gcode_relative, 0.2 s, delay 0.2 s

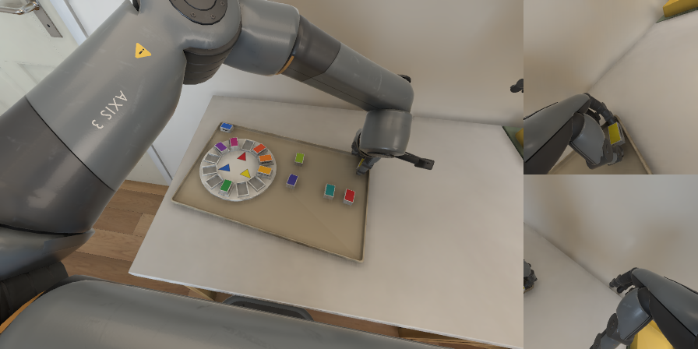R 518 -418 1025, 0 0 -100, 100 0 0, 96, tips 17 -13 122, 29 106 123, 6 107 125, -18 107 121. L 529 -193 802, 0 0 -100, -97 23 0, 21, tips 17 -21 123, 26 -72 125, 6 -44 75, -13 -40 66. Camera 121 12 1275, 57 10 -82, 17 -99 0

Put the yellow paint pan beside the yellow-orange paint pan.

T2 G91 G1 X0.0 Y0.0 Z0.0 A0.0 B0.0 C0.0 S14.4
T2 M100 (index) -0.6 1.0 0.0
